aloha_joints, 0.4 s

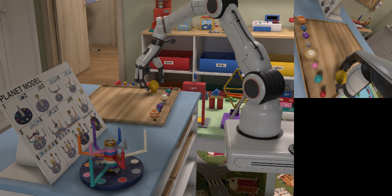R joints 48 34 78 4 77 -110, 524 -414 51, -21 -11 -97, 84 48 -24, 56, tips 22 27 177, 33 104 178, 9 105 178, -14 57 94, -30 55 84. Torso joints 358. Base. Camera 268 1311 590, 16 -93 -33, -99 -16 -2
[0.845, 0.597, 1.370, 0.068, 1.338, -1.922, 0.41, 0.022, 0.027, 0.177, 0.033, 0.104, 0.178, 0.009, 0.105, 0.178, -0.014, 0.057, 0.094, -0.030, 0.055, 0.084, 0.358, 0.000, 0.000, 0.000]

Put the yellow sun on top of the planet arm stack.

[0.845, 0.597, 1.370, 0.068, 1.338, -1.922, 0.32, 0.022, 0.031, 0.177, 0.033, 0.095, 0.178, 0.009, 0.097, 0.178, -0.014, 0.057, 0.094, -0.030, 0.056, 0.084, 0.358, 0.000, 0.000, 0.000]
